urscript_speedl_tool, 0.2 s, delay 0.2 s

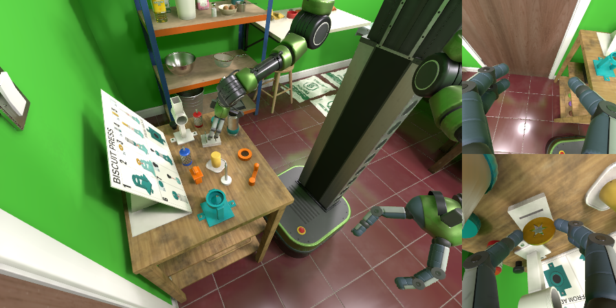R -64 597 647, -32 94 -9, -3 -11 -99, 51, tips 0 -30 145, 12 29 148, -12 49 147. L 287 420 118, -74 57 -35, -43 0 90, 82, tips 0 50 146, 12 -49 147, -12 -49 147. Base. Camera 662, 1 76 66, 100 -1 0

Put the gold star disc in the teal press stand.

speedl(in_tool([0.069, 0.189, -0.051, -0.62, 0.40, 1.43]), a=5) # right
rq_move(181) # right
set_thumb([0.000, 0.000, 0.000]) # right
set_index([0.000, 0.000, 0.000]) # right
set_middle([0.000, 0.000, 0.000]) # right
speedl(in_tool([0.000, 0.000, 0.000, 0.00, 0.00, 0.00]), a=5) # left
rq_move(88) # left
set_thumb([0.000, 0.000, 0.000]) # left
set_index([0.000, 0.000, 0.000]) # left
set_middle([0.000, 0.000, 0.000]) # left
set_base([0.000, 0.000, 0.00])
